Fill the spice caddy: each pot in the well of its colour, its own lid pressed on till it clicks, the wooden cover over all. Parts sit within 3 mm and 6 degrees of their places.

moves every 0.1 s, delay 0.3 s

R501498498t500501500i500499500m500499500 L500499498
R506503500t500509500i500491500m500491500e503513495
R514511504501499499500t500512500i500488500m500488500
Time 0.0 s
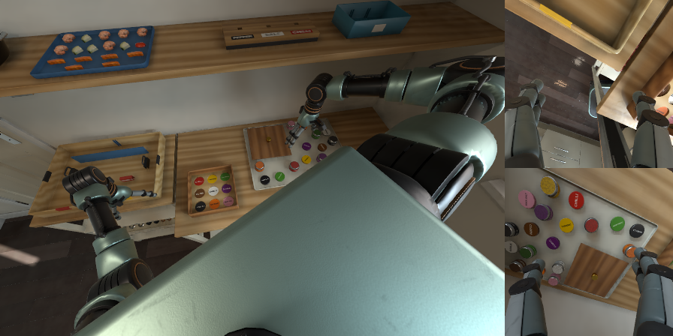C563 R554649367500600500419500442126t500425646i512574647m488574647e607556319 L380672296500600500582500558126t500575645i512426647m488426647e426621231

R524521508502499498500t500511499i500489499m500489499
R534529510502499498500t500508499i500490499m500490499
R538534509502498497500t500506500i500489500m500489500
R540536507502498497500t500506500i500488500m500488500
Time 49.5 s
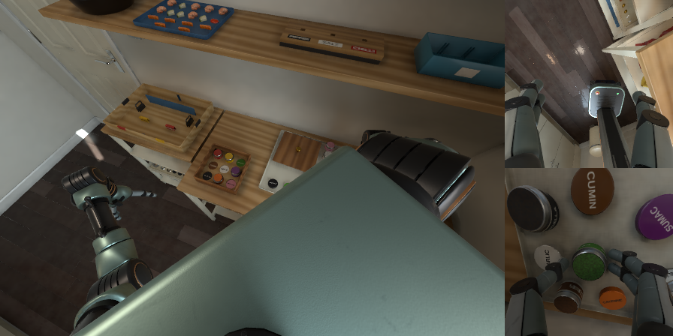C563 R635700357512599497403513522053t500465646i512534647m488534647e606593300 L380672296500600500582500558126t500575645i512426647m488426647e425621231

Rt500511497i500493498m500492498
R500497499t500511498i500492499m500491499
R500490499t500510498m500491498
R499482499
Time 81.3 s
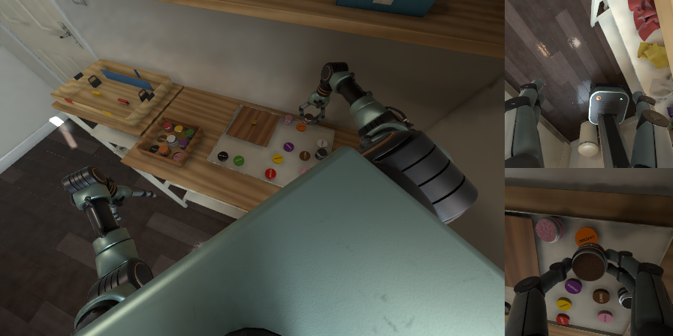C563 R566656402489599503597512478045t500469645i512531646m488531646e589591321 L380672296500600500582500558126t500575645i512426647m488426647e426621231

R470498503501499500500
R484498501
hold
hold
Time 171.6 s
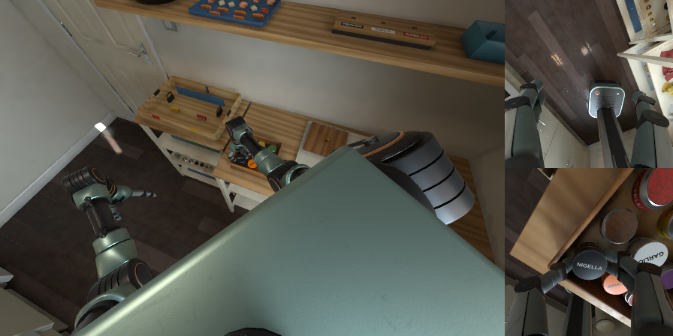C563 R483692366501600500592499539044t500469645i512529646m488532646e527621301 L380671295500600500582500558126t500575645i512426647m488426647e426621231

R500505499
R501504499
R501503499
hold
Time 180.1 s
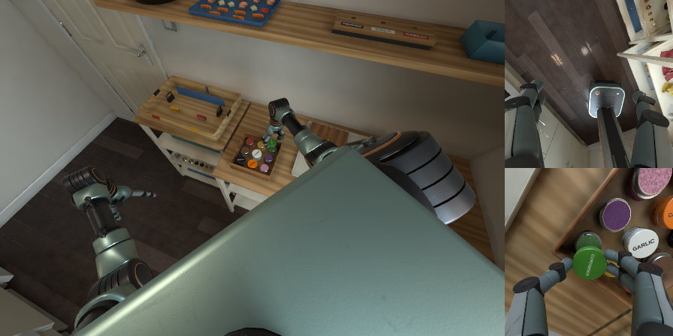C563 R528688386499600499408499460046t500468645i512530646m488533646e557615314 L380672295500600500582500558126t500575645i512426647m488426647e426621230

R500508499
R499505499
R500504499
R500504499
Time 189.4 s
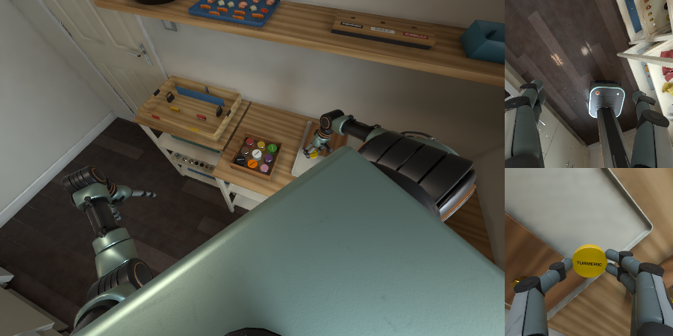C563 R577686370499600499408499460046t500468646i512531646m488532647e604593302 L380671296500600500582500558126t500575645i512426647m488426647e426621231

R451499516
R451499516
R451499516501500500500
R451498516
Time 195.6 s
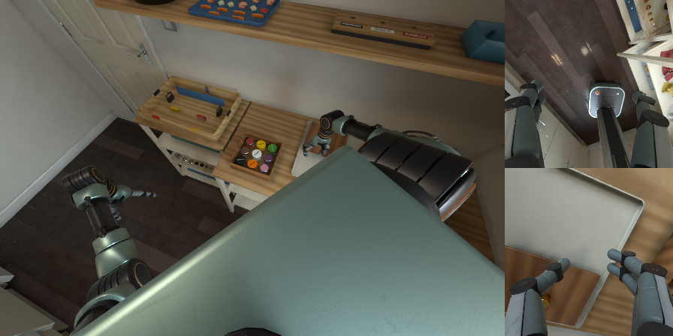C563 R582686368499600500400499501054t500464645i512535646m488535646e605592302 L380671296500600500582500558126t500575645i512426647m488426647e425621231

R551499481500510500500
R549503482500509500500
R547509483500509500500
R533516487500508500500
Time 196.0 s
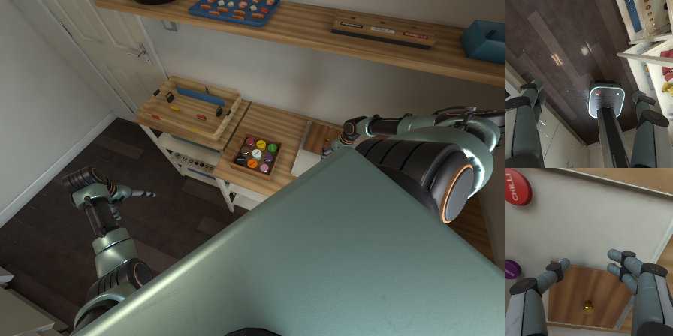C563 R604686360499600500401499516054t500464645i512535646m488535646e613572305 L380671296500600500582500558126t500575645i512426647m488426647e425621231

R518520492500506500500
R506514495499503500500
hold
hold
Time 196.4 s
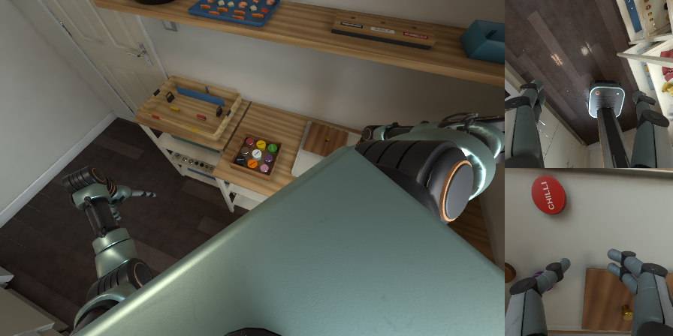C563 R621692355499600500404499528054t500464645i512535646m488535646e615573301 L380671296500600500582500558126t500575645i512426647m488426647e425621231

hold
hold
R500499498
B497498498
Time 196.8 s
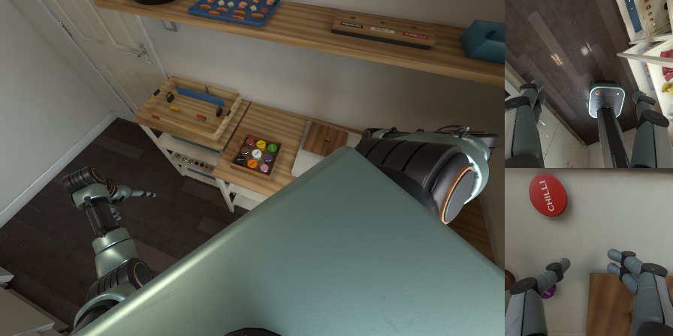C563 R622694354499600499405499530054t500464645i512535646m488535646e613580298 L380672296500600500582500558126t500575645i512426647m488426647e425621231

B487491491
B474481482
B464473475
R508501497501500501500 B458469471
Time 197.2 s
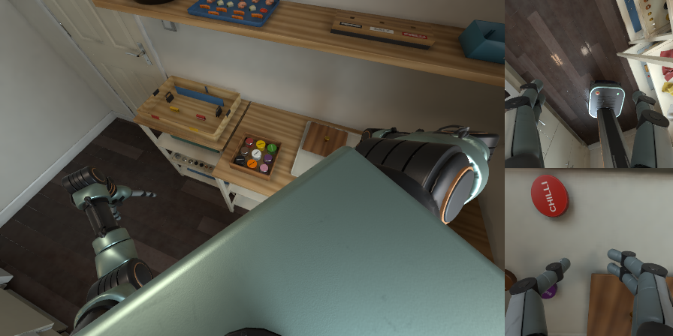C563 R623694354499600499404500530054t500464645i512535646m488535646e614580299 L380672295500600500582500558126t500575645i512426647m488426647e426621231

B457469470
B463473474
B473479480
B486489489
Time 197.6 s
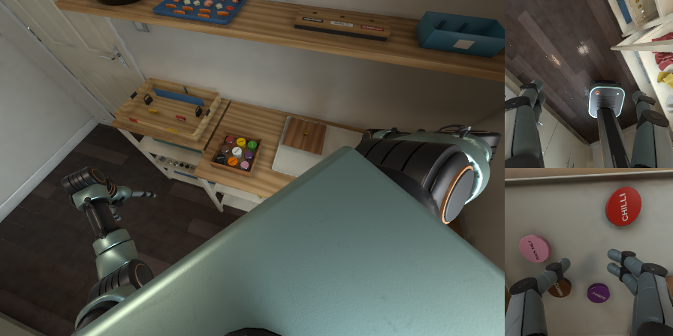C563 R623695354499600500405499530054t500464645i512535646m488535646e610580300 L380671295500600500582500558126t500575645i512426647m488426647e423621230

hold
R494497501
hold
hold
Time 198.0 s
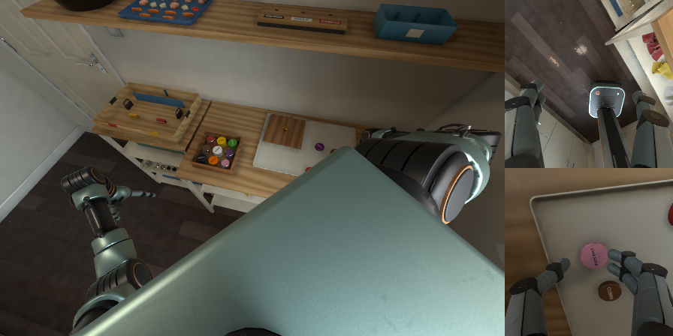C563 R620695355499600500405499530054t500464645i512535646m488535646e610579300 L378671296499600500582501558126t500575645i512426647m488426647e422621232

hold
hold
hold
hold
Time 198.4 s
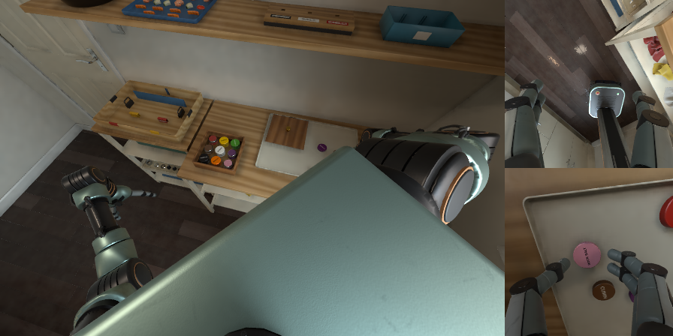C563 R623694354500600500405500530054t500464645i512535646m488535646e615580298 L380672296500600500582500558126t500575645i512426647m488426647e427620231

hold
R498499499t500499500i500501500m500501500
R498506501t500496500i500504500m500504500
R498514503501500500500
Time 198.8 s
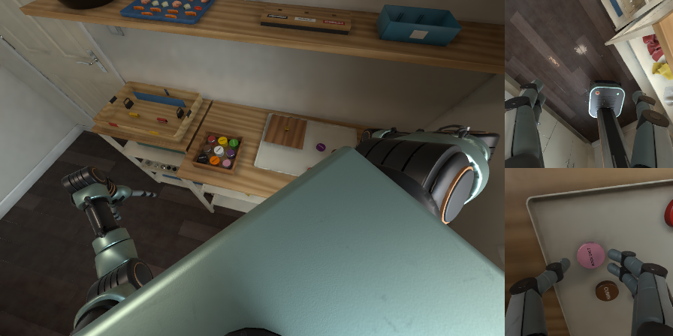C563 R622695355499600500405499530054t500464645i512535646m488535646e613580298 L379671296500600500582500558126t500575645i512426647m488426647e425621231

R498516502
R498514500m500501500
R498509499
R499505499
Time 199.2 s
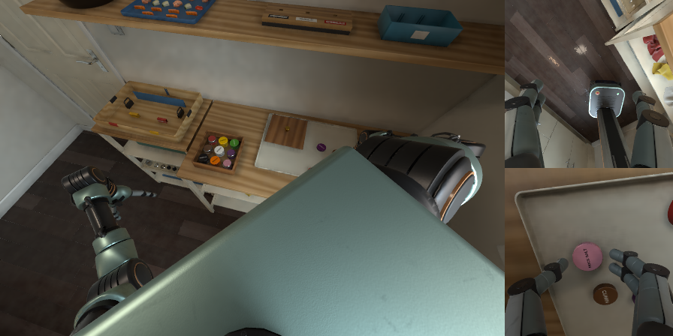C563 R621699356499600500405499530060t500461645i512538646m488538646e611585297 L380671296500600500582500558126t500575645i512426647m488426647e425621231

hold
R500499498
hold
hold
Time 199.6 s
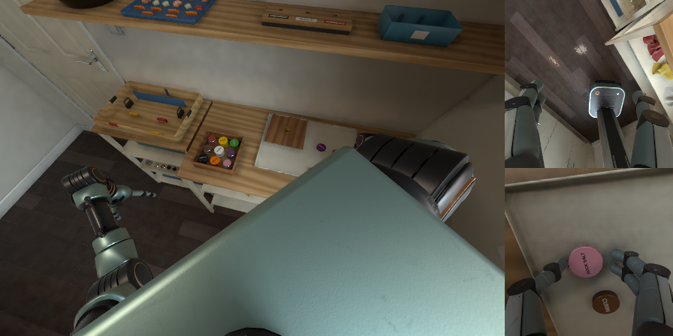C563 R621703356499600500404499530061t500460645i512539646m488539646e608592297 L380672296500600500582500558126t500575645i512426647m488426647e426621231

hold
hold
R501500498t500508500i500492500m500492500
R503502498t500512500i500488500m500488500
Rt500512500i500488500m500488500
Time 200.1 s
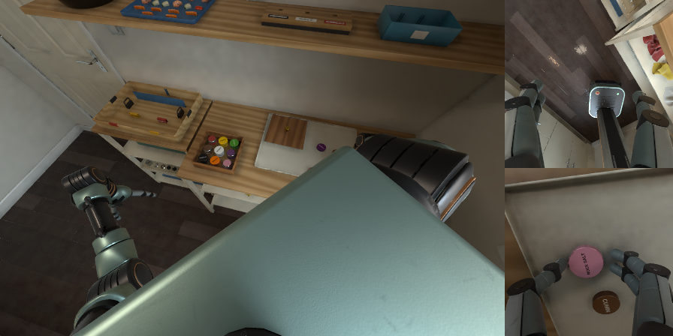C563 R621703356499600500404499530061t500460645i512539646m488539646e608592297 L380671296500600500582500558126t500575645i512426647m488426647e425621231

Rt500501500i500499500m500498500
Rt500504499i500499499m500497499 L501499499
Rt500505499i500498499m500496499
Rt500507499i500495499m500494499
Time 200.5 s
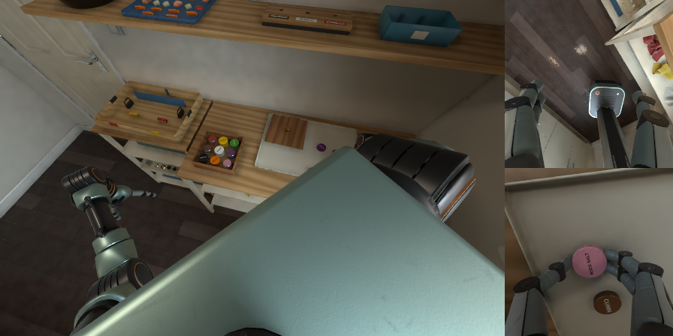C563 R622703356499600501404499530047t500468645i512531647m488532647e608593297 L380672296500600500582500558126t500575645i512426647m488426647e426621231

R500499498
R500492499
R498483500
R490472500500501500500
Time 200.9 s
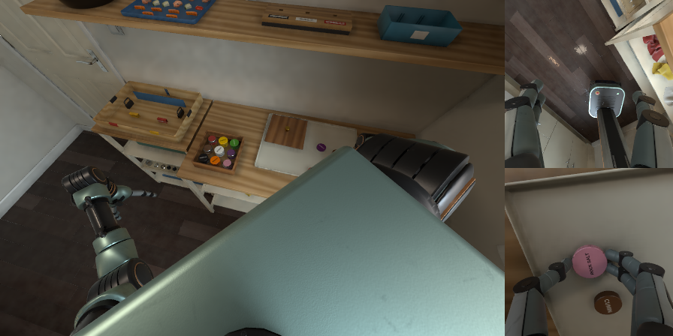C563 R622703356500600501404499530047t500468645i512531646m488532646e607593297 L380671296500600500582500558126t500575645i512426647m488426647e426621231

R481465500500502500500
R469468499500504500500
R456476500500506501500
R447485500500507501500
